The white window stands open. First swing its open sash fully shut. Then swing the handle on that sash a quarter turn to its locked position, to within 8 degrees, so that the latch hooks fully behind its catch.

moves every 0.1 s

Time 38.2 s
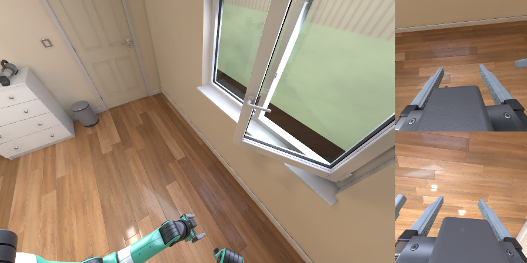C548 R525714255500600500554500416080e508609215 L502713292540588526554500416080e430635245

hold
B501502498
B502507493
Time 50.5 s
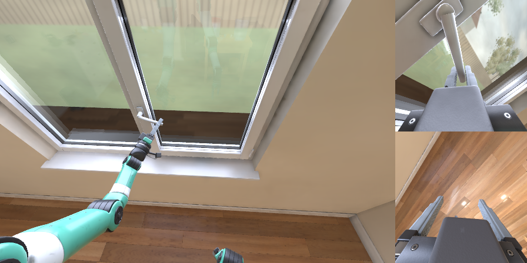C547 R523713253500600500554500416080e506609213 L450636393539483590546419465018e428626279

L483530503499497527500
L481529503499497527500
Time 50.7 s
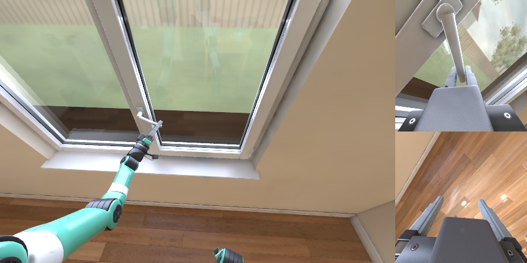C547 R523713253500600500554500416080e506609213 L449640393541488590557427464018e427626280

L479527503499497527500
L477526503499497527500
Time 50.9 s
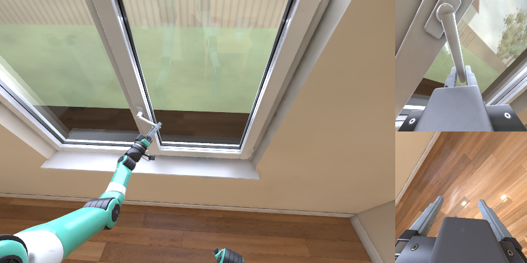C547 R523713253500600500554500416080e506609213 L446643393542493590567436464018e425626280

L475524503500496527500
L474522503500496527500
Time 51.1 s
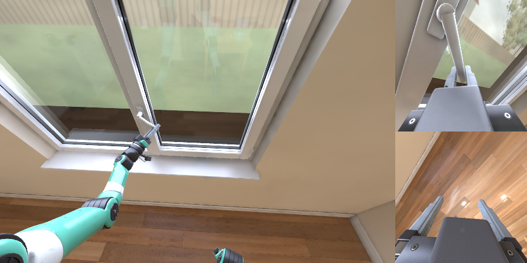C547 R523713253500600500554500416080e506609213 L444646393543499590576446463018e424626281

L472520504500496527500
L471518504500497527500
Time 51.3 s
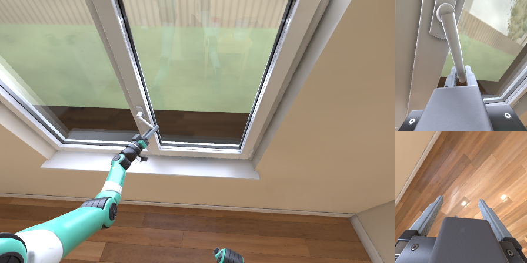C547 R523713253500600500554500416080e506609213 L441648393542504591583458463018e423626281

L469515504501497527500
L469513504501497527500
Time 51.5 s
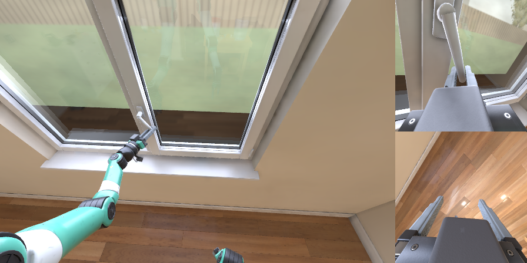C547 R523713253500600500554500416080e506609213 L437650394541510590588470463018e422626281

L468510504502497527500
L467508504502497527500
